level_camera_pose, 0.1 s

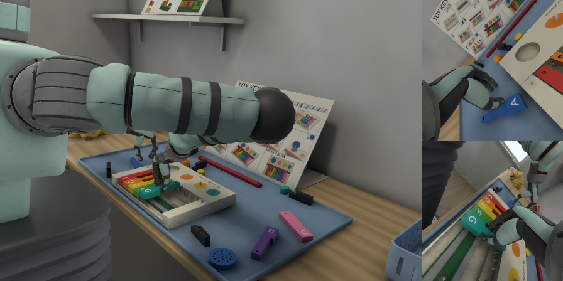R -115 422 869, -2 100 0, -61 -1 79, 9, tips 12 28 105, 17 49 106, 3 51 105. L -193 422 1080, 0 100 0, -78 0 -63, 25, tips 13 -20 104, 18 -58 105, 3 -58 106. Base. Camera 474, 1 32 95, 100 -4 0
R471605467498600500439499579009t500500500i500500500m500500500 L452606520500600500422500437025t500500500i500500500m500500500 B500500500

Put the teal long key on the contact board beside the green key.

R471606468497600500440498580000t502510497i500494498m500497499 L449602521500600500418500442026m500500499
